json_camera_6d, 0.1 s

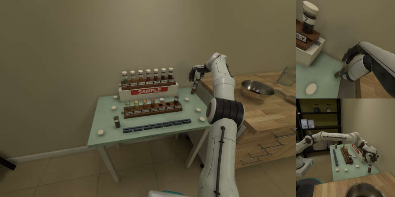R 379 -140 963, -1 69 72, -7 -72 69, 40, tips 21 35 177, 34 97 178, 9 97 178, -14 57 94, -30 55 85. Base. Head 7 38. Camera 614, 0 -78 -62
{"arm": {"position": [0.379, -0.140, 0.963], "rotation": [-0.997, 0.042, -0.058, -0.070, -0.721, 0.689], "gripper": 0.040, "thumb": [0.021, 0.035, 0.177], "index": [0.034, 0.097, 0.178], "middle": [0.009, 0.097, 0.178], "ring": [-0.014, 0.057, 0.094], "little": [-0.030, 0.055, 0.085]}, "base": [0.000, 0.000, 0.000], "head": [0.131, 0.669]}

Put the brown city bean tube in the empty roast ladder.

{"arm": {"position": [0.395, -0.140, 0.964], "rotation": [-1.000, 0.011, -0.021, -0.022, -0.722, 0.692], "gripper": 0.041, "thumb": [0.022, 0.036, 0.177], "index": [0.034, 0.098, 0.178], "middle": [0.009, 0.097, 0.178], "ring": [-0.014, 0.057, 0.094], "little": [-0.030, 0.055, 0.085]}, "base": [0.000, 0.000, 0.000], "head": [0.130, 0.669]}
